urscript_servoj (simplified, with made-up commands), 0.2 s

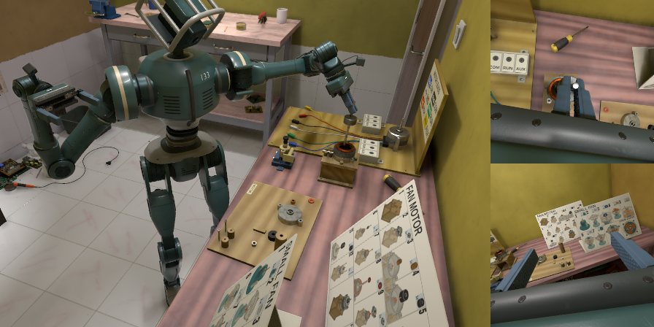R joints 1 43 76 138 -69 86 -1, 282 -351 380, 85 53 -7, 53 -85 -2, 110. L joints 98 88 -69 118 -109 98 59, 414 476 287, 49 33 -81, 58 -81 2, 7. Torso joints 472. Base. Camera 1212 -329 804, -73 37 -57, 44 90 3
right: servoj([0.0248, 0.7553, 1.3195, 2.4162, -1.1975, 1.4966, -0.0180])
right: rq_move(0)
left: servoj([1.7085, 1.5392, -1.1965, 2.0627, -1.8943, 1.7148, 1.0342])
left: rq_move(239)
set_torso([0.472])
set_base([0.000, 0.000, 0.0000])

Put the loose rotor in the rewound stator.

right: servoj([0.0245, 0.7545, 1.3195, 2.4156, -1.1980, 1.4971, -0.0191])
left: servoj([1.6521, 1.6081, -1.2311, 2.1041, -1.9214, 1.6231, 1.0468])
left: rq_move(240)
